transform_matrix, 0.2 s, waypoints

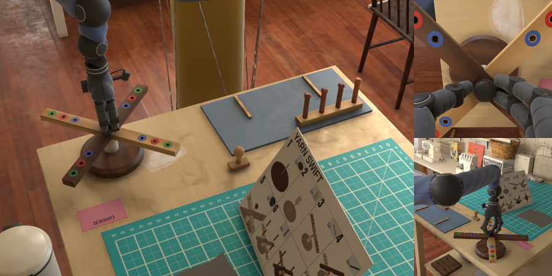R 805 -434 1039, 1 0 -100, 98 18 1, 32, tips 0 -28 176, 15 26 178, -15 28 178. Base. Camera 2104 -316 2163, -72 9 -69, 15 99 -2
matrix: -0.180 0.984 0.005 0.805 0.984 0.180 0.004 -0.434 0.003 0.006 -1.000 1.039; gripper: 0.032; thumb: 0.000 -0.028 0.176; index: 0.015 0.026 0.178; middle: -0.015 0.028 0.178
base: 0.000 0.000 0.000

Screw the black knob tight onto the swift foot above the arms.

matrix: -0.564 0.825 0.009 0.805 0.825 0.564 0.001 -0.434 -0.004 0.009 -1.000 1.039; gripper: 0.034; thumb: 0.000 -0.029 0.176; index: 0.015 0.027 0.178
